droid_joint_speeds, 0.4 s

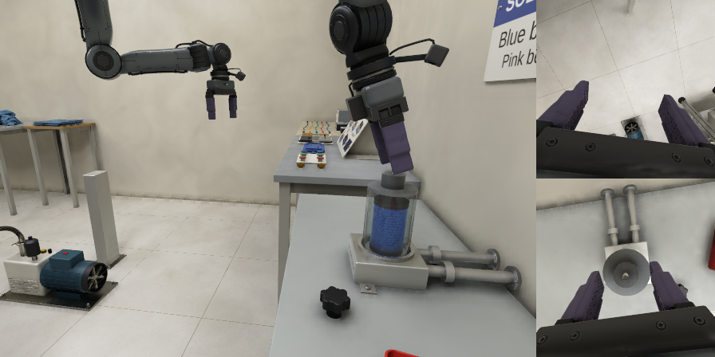R joints 28 68 -56 84 -45 -29 -59, 452 -534 197, 27 -19 -94, -54 -84 2, 62. L joints -4 -1 -4 105 11 -101 108, 409 219 220, 2 -5 -100, -90 -43 1, 94. Torso joints 685. Base. Camera 67 -870 297, 42 87 -27, 90 -43 0

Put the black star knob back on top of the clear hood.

[0.05, 0.20, -0.05, 0.15, -0.15, 0.20, -0.50, 0.27, 0.00, 0.00, 0.00, 0.00, 0.00, 0.00, 0.00, 0.00, 0.000, 0.000, 0.000, 0.000]
